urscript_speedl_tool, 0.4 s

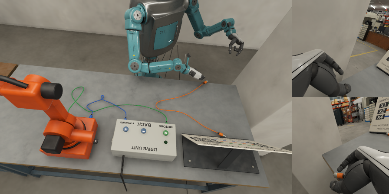R 453 818 798, 68 56 48, 58 0 -82, 16, tips 15 25 124, 16 69 125, 7 43 74. L 652 679 886, -30 58 -76, -93 0 37, 17, tips 15 -25 125, 16 -69 126, 6 -44 74. Base. Camera 886, 5 81 58, 100 -6 0

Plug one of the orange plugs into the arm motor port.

speedl(in_tool([0.002, 0.009, 0.005, 0.02, 0.00, -0.01]), a=5) # right
rq_move(213) # right
set_thumb([0.000, 0.000, 0.000]) # right
set_index([0.000, 0.000, 0.000]) # right
set_middle([0.000, 0.000, 0.000]) # right
speedl(in_tool([0.000, 0.000, 0.000, 0.00, 0.00, 0.00]), a=5) # left
rq_move(212) # left
set_thumb([0.000, 0.000, 0.000]) # left
set_index([0.000, 0.000, 0.000]) # left
set_middle([0.000, 0.000, 0.000]) # left
set_base([0.000, 0.000, 0.000])
